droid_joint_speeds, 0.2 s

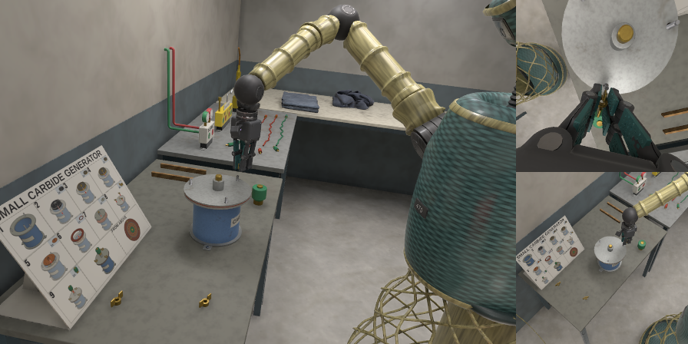R joints 143 45 33 117 -63 -64 2, 647 -272 212, 0 0 -100, 72 -70 0, 13. Torso joints 567. Camera 698 770 660, -9 -91 -41, -99 5 10

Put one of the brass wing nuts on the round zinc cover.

[-0.09, -0.09, 0.05, -0.11, 0.04, 0.02, -0.02, 1.00, -0.004]
